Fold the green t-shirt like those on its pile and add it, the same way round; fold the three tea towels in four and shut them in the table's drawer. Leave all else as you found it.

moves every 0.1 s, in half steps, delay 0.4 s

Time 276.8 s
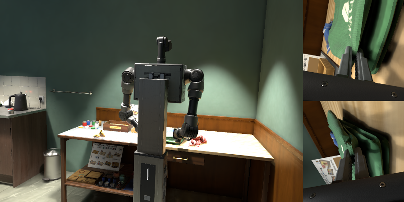C506 R569638726516542589488591460007e570588605 L537638735556540572488590459008e447582706

R500510500 L500512500
R500504500500500500503 L500506500500500500507
hold
R501502502500500500508 L500504500498500501508
R501502502e507502502
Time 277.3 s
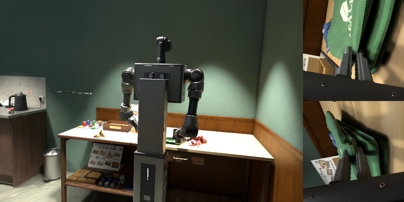C506 R569639726516542589488591459012e570588606 L537639735556540572488591460008e447583706

R500504500 L499506498
R498502492 L497504490
R495502483498500501503 L495502481501500502503
R491502475 L493502473
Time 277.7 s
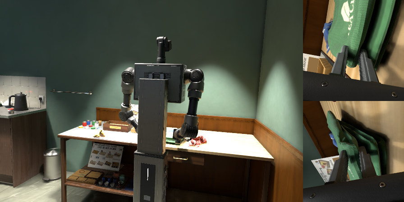C506 R569640725516542589488591460022e570588606 L537639735556540572488591460021e448583705

R490502471 L492502471
R492498469 L492498469
R492494469 L491496467e482508472
R492492469 L491492467e476510463
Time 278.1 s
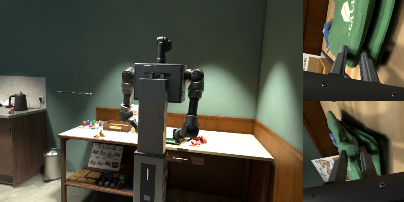C506 R569639724517542589488591460024e570588605 L536639734556539573488591460023e447583704

R489488468500500500503 L489490468498500501503e475510459
R489488468502500499503 L489488468e477508459
R492490471502500499503 L490488471e481506459
R495494483500500500500 L495494483e489504474
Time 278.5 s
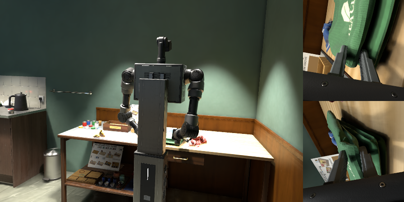C506 R567639718516542589488590459025e569586600 L534639728556540573487591460024e446585700

R498498494
hold
hold
hold
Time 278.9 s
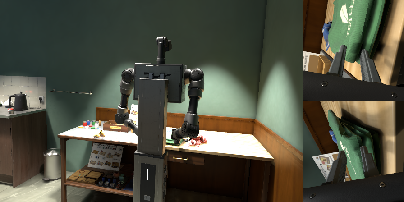C506 R565637711516542589488591460028e569584594 L532636721556541572487590459027e441587692

hold
hold
R503488497497498497500 L498488499493498496500
R507474494492494492504 L495478495486494493505
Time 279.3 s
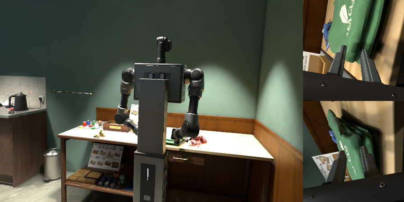C506 R565637711516542589488591460028e568584593 L532637721556541572487590459027e440587690

R510460489489492488500 L492468494477490492500
R512452489486490485507 L494462491470488489508
R513458495485488483500 L500464492468488488500
R517468502485486483504 L507472494468486488504
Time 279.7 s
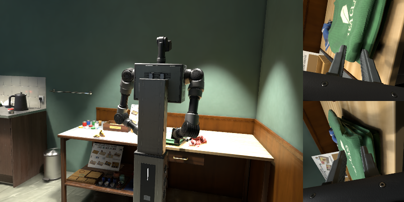C506 R565635711516543589490590458028e569583593 L532635721556542572489589456027e440587691

R519474509485484481500 L514478496468486488500
R521478511483484482504 L516478500470486487504
R521480511483484482500 L516478500470486489500e514500515
R521482511483482482504 L516478498468486490504
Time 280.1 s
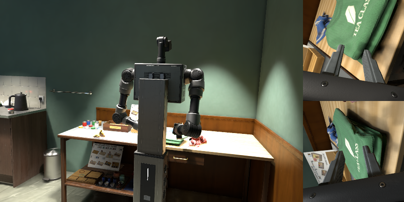C506 R568626709514550585503586449039e571582589 L531628719554552566500579438039e436586692

R523484510482480480500e531512525 L516480500468484490500
R525484510482480480505 L518478504468484490504
R526484512482478480500 L516476504470484489500
R526486512482476480504 L514476505470484489505
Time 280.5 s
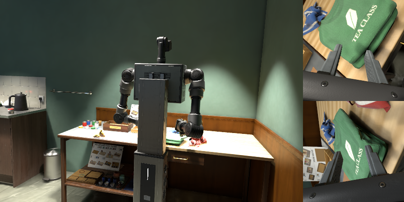C506 R571622711512558581518579441043e575584591 L534624719552561560512564424043e438586693

R527488509482476480500 L510478508471482491500
R527488509482476480504 L507476511473482493504
R529488507482476480500 L505476511476482494500
R528488505482474480504 L503478512476482494504e496500499
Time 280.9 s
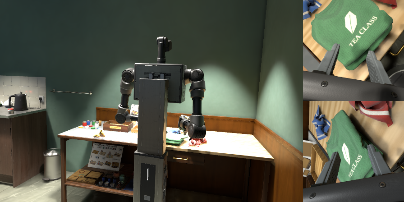C506 R577619713509567574540565436056e580586597 L538619719550570550527542413056e441585696

R528490503480474480500 L499478513478482495500
R528488503480474480504 L491480513481482497504
R527488501483474482500e515504525 L489480513482482496500e505514457
R529488499483474482505e471506516 L484482517483480498505e505510472
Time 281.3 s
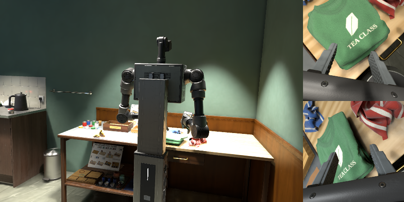C506 R583616715507575566560550437064e587588604 L539614721548577542540524412064e443585698

R529490492481474482500e442508517 L480480518485480500500e500496516
R529488490481474482504e454508522 L475482521487478499504e496486547
R530488490481474482500e482506525 L469484523488476501500e490480556
R530488490481474484504e507504527 L468486521488476503504e487478553
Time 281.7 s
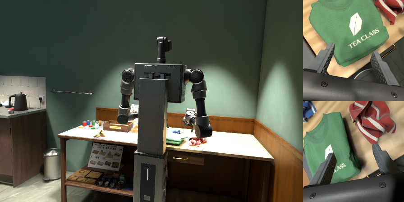C506 R589614716506582557577532445072e595589610 L538610724545581537552510415073e443586694

R532488488481474484500e519502526 L464486520489476505500e483476552
R531488484481474484500e525502524 L463486518491476504500e483476544
R525488485484478488500 L467488515493480504500
R516492490489486490500 L476492510497486503500
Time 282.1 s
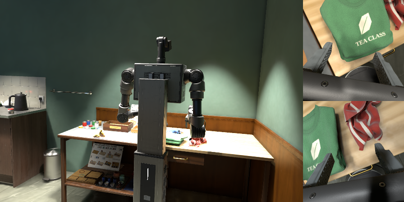C506 R595611713507588547590515458081e586590615 L532606729539585536565502424081e442584700

R507494496495494495500 L485496506
R504498499498498499503 L494498502501498502503
hold
hold
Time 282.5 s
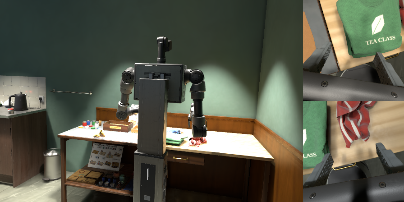C506 R600609710508592538596502473080e589591619 L525604732531588536576500435081e438579709

hold
hold
hold
R493508506502498499490 L500512506498500501490
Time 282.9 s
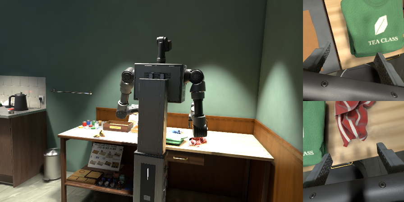C506 R601608710509593536597500475083e591591620 L524603732529588537578501437084e437578712

R487518514502496499474 L499524511498498501474
R481528522502494499500 L496536516497496503500
R477534529501492498475 L495544522497494503464
R473538532501492498500 L494550526497494505500
R473538532502492499481 L494550526499494504477
R475538531502492499500 L494548526499494504500
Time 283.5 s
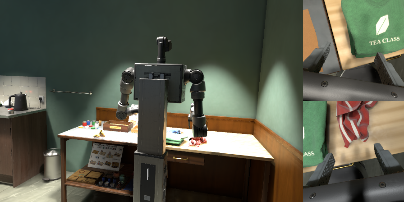C506 R600610711509593537597500476067e590591620 L524606734529589536578500437077e438580708

R473538532504492499483 L492550525499492502484
R475538529504492499500 L492548525499494504500
R477538529502492499500 L496548524499494504497
R484542525 L500550525
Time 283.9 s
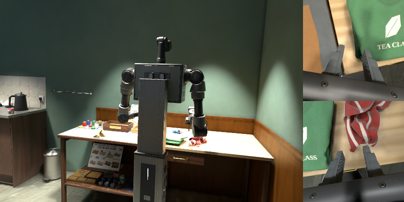C506 R595618718508592538598499482028e590591623 L523615738525590535580501440027e443585697

R493548520500498500496 L504552522
R496552518 L505552519e573502431
R496552516502500499495 L506550517502500499493e564496452
R496550518 L507550519e552494470
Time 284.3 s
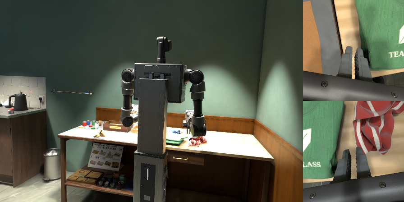C506 R590626724507591540599498487011e589591626 L521625743521591535583502444007e453590682

R496548518 L507548519e541494483
R496540516 L506540515e531496492
R498528509 L503526512e518496499
R499514504 L502512506e509498502
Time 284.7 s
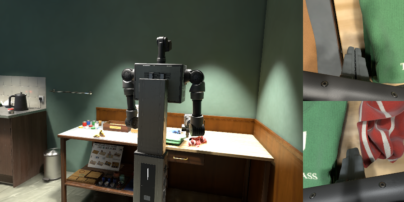C506 R588637728506591540599498488000e588591629 L522636747521592534583502444000e468591668

R500504500 Le504498501
L502500499500500500500
hold
hold
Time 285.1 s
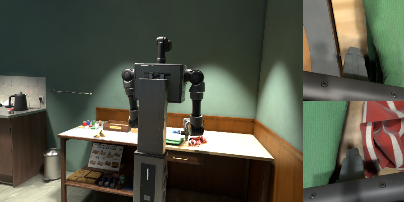C506 R588645732507591541599498488000e586591631 L523645751521591535583502444000e474590666

hold
R497500513 L506498509
R495500528498500501500 L514498515e500500523
R495498536 L520498520e499500529
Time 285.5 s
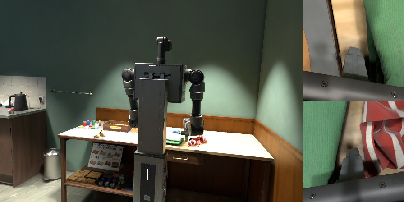C506 R588646732507591541599498488000e586591632 L524645751521591535583503444000e475590666

R496498538 L518500520501500502500e501500529
R495500535 L518498522e509498525
R494500533 L518498520e512498524
R498498532 L516498521e510496522
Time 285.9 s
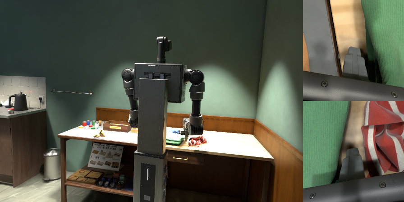C506 R587646733507591541599498488000e586591635 L525645752521591535583502444000e475590668

R501498529 L510500522e504496524
R503498528 L509498527e503496526
R503498526 L507498527e503498526
R503498526 L509498527
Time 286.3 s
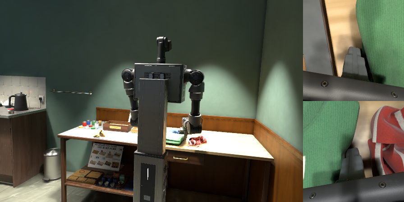C506 R586646742506591540599498488000e585590642 L529645757520591535583503445000e476589674

R503498526 L509498525
R503498528 L510498524
R503498526 L510498524e504494524
R499496521 L511496518e497496521
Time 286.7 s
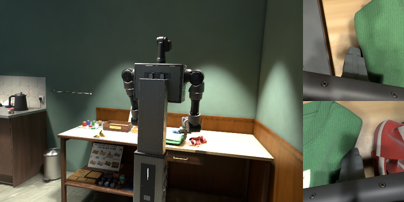C506 R587645747506591540599498488000e585589648 L531645761520591535583503445000e477589679

R494492516 L509492512e496496518
R491490513 L510492506e501498512
R490490511 L512490507
R491494506 L511494503
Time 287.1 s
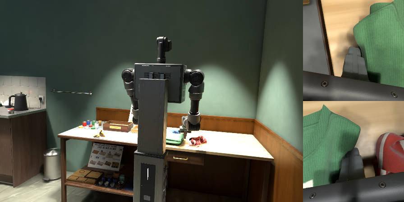C506 R587645753506591540599498488000e585588654 L533644767520591535583503444000e480587684

hold
hold
hold
R509492496 L489496499
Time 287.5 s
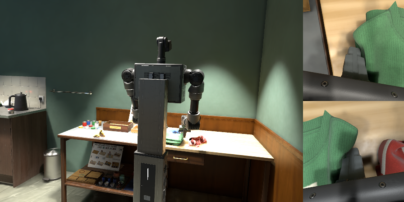C506 R587643756507591540599498488000e585587656 L535643769519591535583504445000e479587687

R520484489501500502510 L475490498501500498510
R523470476499498502500 L464474489501500498500
R515458463499498502519 L467458476499502498520
R508448459498498501500 L471448468499504498500
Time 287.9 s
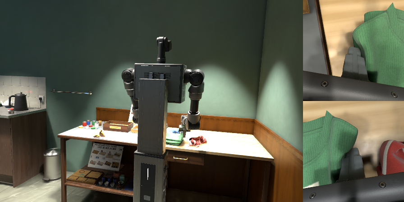C506 R586643756507591540599498488000e585587657 L535643769519591536583504445000e480587688

R503446458498498501510 L474446465500504500511
R500444461496496501500 L476446465
R500446459496496499516 L478446464498502501515
R493450458498494499500 L485450458498504499500
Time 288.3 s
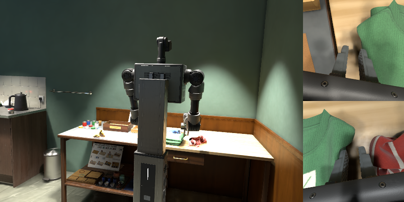C506 R590636750505592539599499489021e585588652 L529636766521591535583503444020e475589684

R488456454498490499519 L493454450499506498519
R483458453498488501500 L499460442500506500500
R482460453500488500520 L501462442498506501520
R482462453499486498500 L503462441498508499500
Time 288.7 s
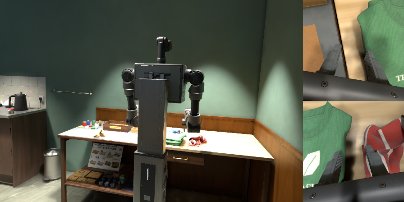C506 R590625742504592538600499492047e585590646 L524625759522591535581502442046e466590681

R482462453499486498520 L503460441497508497519
R483462453500488500500 L503462441498506499500
R484464455500488500510 L504462443498506499511
R486470462499490498500 L502470454498506499500
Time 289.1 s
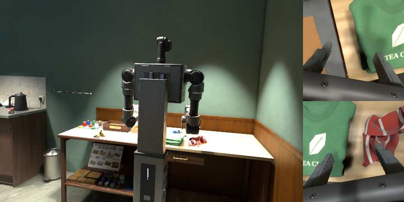C506 R587616732501593538600499500081e581591639 L524616747524591534579502438080e456590682

R490478476498492499500 L502478468
R495490487 L502488485
L503496495
R500502500500500500500
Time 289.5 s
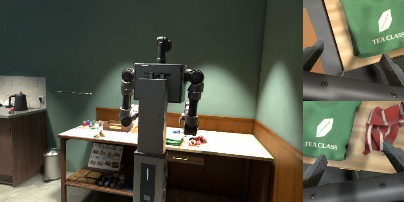C506 R583608723498592538600498509104e576591633 L524608735527591531576500435105e448589685

R500500500
hold
R503502505500502500489 L500504506498500501489
R509510518498506501500 L499512521497498503500
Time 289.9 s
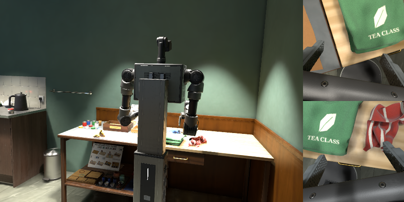C506 R582606720498593537599497512104e575591631 L525606732528591531575499434105e446589686

R515520533494510500474 L498520540495496505470
R520530544492512500500 L498528554494494508500
R523532550492514500476 L500532562494492510475
R524532552492516500500 L498532565494492510500
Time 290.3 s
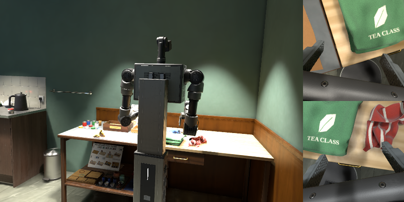C506 R582606720498593537599497512101e575591631 L524606733528591530575499434105e447589686

R521532550491516498476 L496532565494492510475
R521532550491516498500 L496532563492492508500
R523532550494516500479 L498532563494492508478
R523534550494514500500 L501534560494492508500
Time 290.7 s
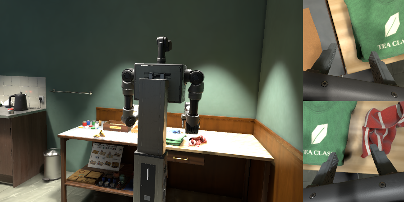C506 R587612730501595532600498502056e580591640 L524613744521594527578501438056e455590686

R523540550496510499490 L503540557496494507491
R521544548498504501500 L510546553
R520548546501500502495 L513550548500498500495
R520550546 L516548545502500499500
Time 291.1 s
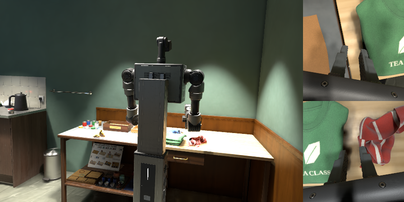C506 R591619740505597526599497490021e586589651 L524620758514596523581502442020e465588691

R520552544502500499494 L516550545502500499493
R518550545 L516550545
R512546538 L516546537
R504538524 L516534521
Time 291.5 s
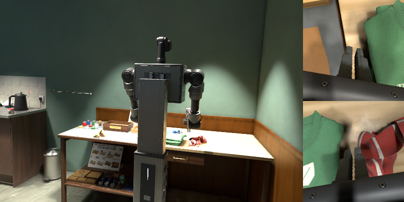C506 R595628749506597523599497488006e588586660 L526628767511597521583503444007e474586695

R496526509 L512520507
R496510501 L504506501
hold
L499500498
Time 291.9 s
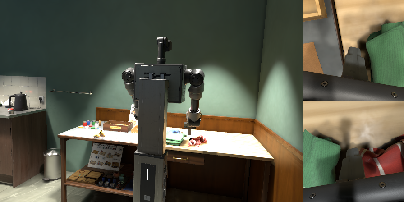C506 R599639759506597524599497487000e589582668 L529639777511597521583503444000e482583699

hold
hold
R496500501 L502500499
R490498503 L506500498
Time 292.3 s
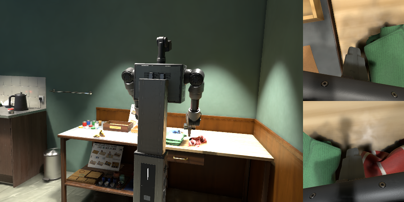C506 R599642760506597524599497488000e589582669 L530641777511597522583503444000e484582700

R486498504 L508500498
R489500505498500501500 L508500498
R489500505 L508500498
R488498503 L508500498
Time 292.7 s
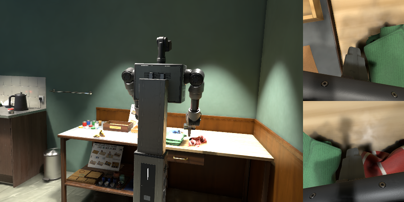C506 R598642760506597524599497488000e589582669 L531641777511597522583503444000e484582700

R488500503 L506500498
R488500503 L506498498
R488498503 L508498498
R488498503 L508500498
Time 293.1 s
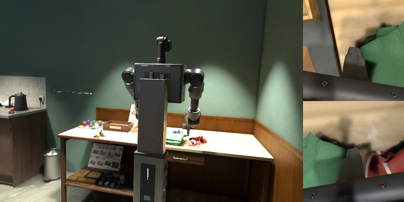C506 R596642761506597523599497488000e588581671 L532641777511597522583503444000e485582700

R489500505 L508500498
R489500505 L508500498
R488498503 L508500498
R488498503 L508500498501500502500e495498505
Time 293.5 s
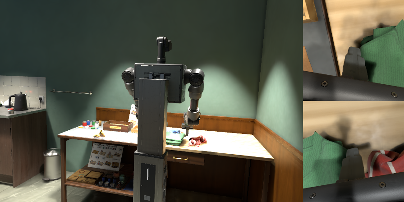C506 R594641761506597523599497488000e587581671 L534641776511597522583503444000e486581700

R488500503 L506500498
R488500503 L504500501
R488498503 L506498500
R488498503 L508498498
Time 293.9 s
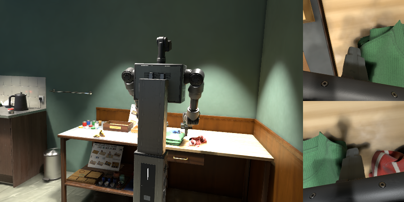C506 R591641762506597523599497488000e586581672 L535641776511597522583503444000e486581700

R488500503 L507500496
R486500504499498498500 L506500498
R486500504 L506498498
R488500503 L506498498
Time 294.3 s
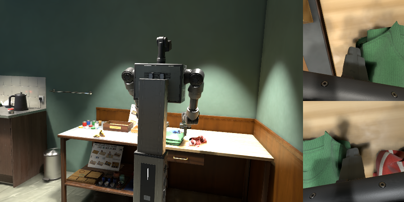C506 R589641763506597523599497488000e586580673 L537641776510597522583504444000e486580701

R488500501 L506500498
R488500501 L506500498
R488500503 L506500498
R488500503 L506500498e497500503
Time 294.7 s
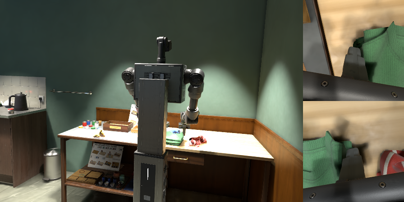C506 R586641764507597523599496488000e585580674 L538641775510597522583504444000e487580702

R486500504 L506500498e495500503
R486500504 L506500498e497500503
R488500503
hold
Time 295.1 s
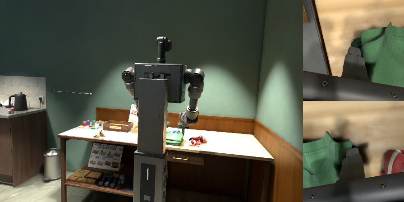C506 R584641764507597523599496488000e584579674 L539641775510597522583504444000e488580702

hold
hold
R511488495501500502500 L490488501499500498500
R522474488501500502512 L479476499499500498512
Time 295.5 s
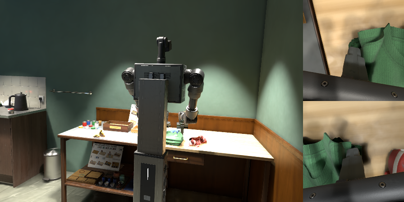C506 R582641765507597523599496488000e583579675 L540641775510597522583504444000e487580702

R523458476502500501500 L470458489503500497500
R516446467506498500525 L472446478505502497525
R512438460508498500500 L472438470505504497500
R509438456508496498523 L475438467505504497514
R506444453506496498500 L478444462505504495500
